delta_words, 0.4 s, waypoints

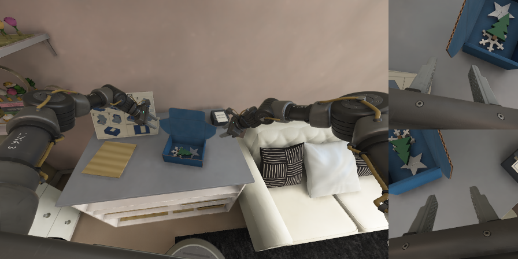R 165 565 539, -46 81 36, 38 -18 91, 53. L -237 563 607, 53 82 19, 5 19 -98, 52. Base. Head 6 45. Camera 744, 0 71 70, 100 0 0

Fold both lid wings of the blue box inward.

R left 3 up 2 near 3 cw 1 L left 3 away 2 cw 1 B500500501
